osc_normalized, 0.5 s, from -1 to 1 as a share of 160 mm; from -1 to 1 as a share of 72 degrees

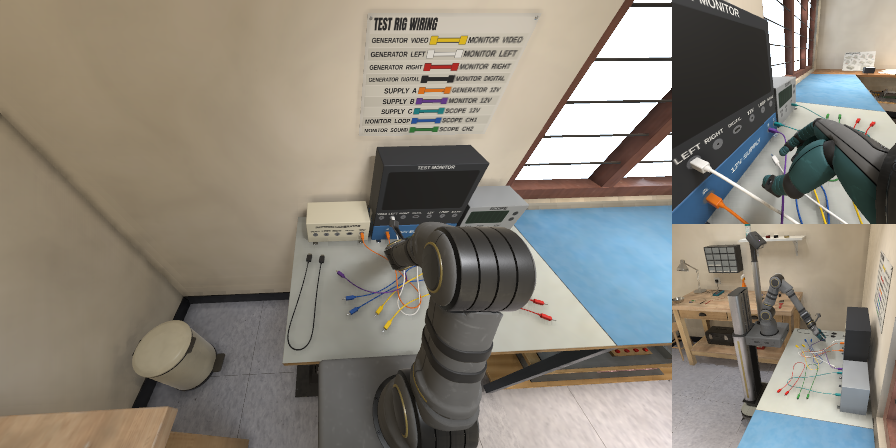R 502 -123 151, 73 3 -68, 4 -100 0, 20, tips 13 17 104, 12 62 105, 6 37 62. Base. Head -3 45. Camera 21 155 718, 71 -4 -71, -5 -100 0

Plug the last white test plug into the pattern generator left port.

[0.122, -0.379, -0.297, 0.001, -0.001, -0.243, 0.50, 0.000, 0.000, 0.000, 0.000, 0.000, 0.000, 0.000, 0.000, 0.000, 0.000, -0.002, 0.000, 0.000, 0.000]
